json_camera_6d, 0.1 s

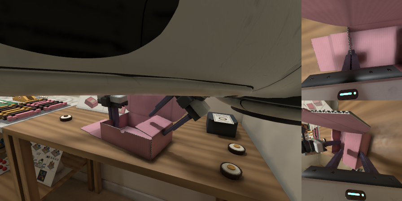R 31 78 516, -60 60 53, 59 78 -21, 70. L -156 127 648, 2 94 33, 85 16 -50, 2. Base. Camera 301, 4 -97 -24
{"right": {"position": [0.031, 0.078, 0.516], "rotation": [0.540, -0.189, 0.820, 0.594, 0.776, -0.212], "gripper": 0.070}, "left": {"position": [-0.156, 0.127, 0.648], "rotation": [0.521, -0.289, 0.803, 0.853, 0.155, -0.498], "gripper": 0.002}, "base": [0.000, 0.000, 0.000]}

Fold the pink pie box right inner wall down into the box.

{"right": {"position": [0.033, 0.083, 0.518], "rotation": [0.533, -0.180, 0.827, 0.589, 0.781, -0.209], "gripper": 0.058}, "left": {"position": [-0.156, 0.141, 0.651], "rotation": [0.522, -0.287, 0.803, 0.853, 0.158, -0.497], "gripper": 0.000}, "base": [0.000, 0.000, 0.000]}
